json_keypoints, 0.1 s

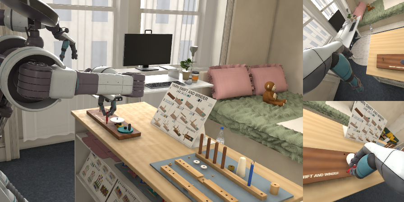R 585 273 96, 1 -1 -100, 85 -53 1, 2, tips 21 46 153, 33 68 154, 9 69 154. L 453 576 382, 0 0 -100, -82 -57 0, 119, tips 21 14 152, 30 -130 154, 6 -130 154. Base. Camera -233 -1396 755, 54 79 -29, 84 -54 7
{"right": {"points": [583.7, 273.7, 216.2, 575.2, 278.9, 96.1, 593.8, 267.2, 96.3], "thumb": [21.4, 45.7, 152.6], "index": [33.3, 67.6, 154.2], "middle": [8.9, 68.5, 154.3]}, "left": {"points": [453.5, 576.5, 502.1, 396.3, 536.7, 382.2, 510.6, 615.7, 382.0], "thumb": [21.5, 13.7, 151.9], "index": [29.9, -129.7, 153.6], "middle": [5.8, -130.2, 154.5]}, "base": [0.0, 0.0, 0.000]}

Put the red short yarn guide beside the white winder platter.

{"right": {"points": [583.6, 273.7, 211.1, 576.0, 278.5, 91.1, 592.9, 267.8, 91.2], "thumb": [20.8, 51.6, 150.7], "index": [32.7, 65.1, 153.3], "middle": [9.1, 65.0, 152.5]}, "left": {"points": [453.5, 576.3, 502.1, 396.3, 536.5, 382.2, 510.7, 615.5, 382.0]}, "base": [0.0, -0.1, 0.000]}
